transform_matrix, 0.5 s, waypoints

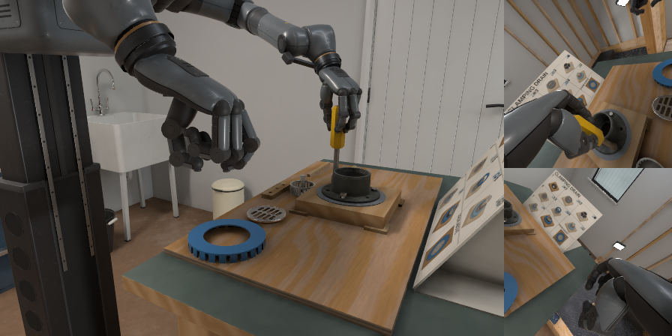R 482 -203 204, 1 0 -100, 99 16 1, 9, tips 17 29 107, 25 64 109, 6 44 75, -13 40 67. L 527 271 195, 1 0 -100, -79 61 -1, 18, tips 17 -30 123, 25 -62 123, 6 -67 124, -14 -43 56. Base. Camera 690 -535 319, -41 87 -27, 91 42 0
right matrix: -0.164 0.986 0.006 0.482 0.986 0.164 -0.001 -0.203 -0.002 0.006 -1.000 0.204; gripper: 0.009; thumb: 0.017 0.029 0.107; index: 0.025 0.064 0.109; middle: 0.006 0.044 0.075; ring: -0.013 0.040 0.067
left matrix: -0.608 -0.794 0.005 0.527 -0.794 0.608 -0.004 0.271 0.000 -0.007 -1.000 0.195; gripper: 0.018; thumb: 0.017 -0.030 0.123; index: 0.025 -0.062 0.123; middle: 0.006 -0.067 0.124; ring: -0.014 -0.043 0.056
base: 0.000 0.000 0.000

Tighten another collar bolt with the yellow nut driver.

right matrix: -0.164 0.986 0.005 0.482 0.986 0.164 -0.001 -0.203 -0.001 0.005 -1.000 0.204; gripper: 0.010; index: 0.026 0.064 0.109
left matrix: -0.996 -0.088 -0.002 0.524 -0.088 0.996 -0.005 0.272 0.002 -0.004 -1.000 0.193; gripper: 0.004; thumb: 0.020 -0.058 0.112; index: 0.024 -0.051 0.119; middle: 0.006 -0.049 0.117; ring: -0.013 -0.042 0.057
